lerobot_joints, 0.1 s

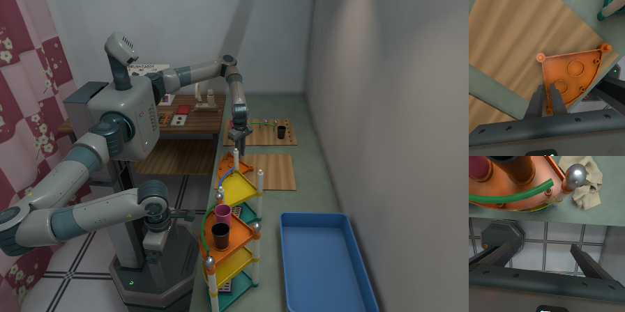R joints 83 96 -73 117 95 -99 21, 384 -579 256, 0 0 -100, 0 -100 0, 128. L joints 93 47 -114 122 80 -70 36, 495 235 75, 0 0 -100, -64 -77 0, 19. Torso joints 754. Base. Camera 668 -1091 1031, -12 80 -59, 99 14 -2
{"right_j1.pos": 83.1, "right_j2.pos": 95.7, "right_j3.pos": -72.7, "right_j4.pos": 116.5, "right_j5.pos": 95.3, "right_j6.pos": -99.0, "right_j7.pos": 21.3, "right_grip.pos": 100, "left_j1.pos": 93.4, "left_j2.pos": 47.1, "left_j3.pos": -114.4, "left_j4.pos": 121.5, "left_j5.pos": 80.3, "left_j6.pos": -70.1, "left_j7.pos": 35.8, "left_grip.pos": 15, "t1.pos": 753.9, "forward.pos": 0.0, "left.pos": 0.0, "turn_left.pos": 0.0}

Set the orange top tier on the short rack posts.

{"right_j1.pos": 83.1, "right_j2.pos": 95.8, "right_j3.pos": -72.7, "right_j4.pos": 116.5, "right_j5.pos": 95.3, "right_j6.pos": -99.0, "right_j7.pos": 21.3, "right_grip.pos": 100, "left_j1.pos": 91.8, "left_j2.pos": 47.1, "left_j3.pos": -115.0, "left_j4.pos": 120.8, "left_j5.pos": 78.2, "left_j6.pos": -69.2, "left_j7.pos": 35.8, "left_grip.pos": 15, "t1.pos": 753.9, "forward.pos": 0.0, "left.pos": -0.1, "turn_left.pos": 0.0}
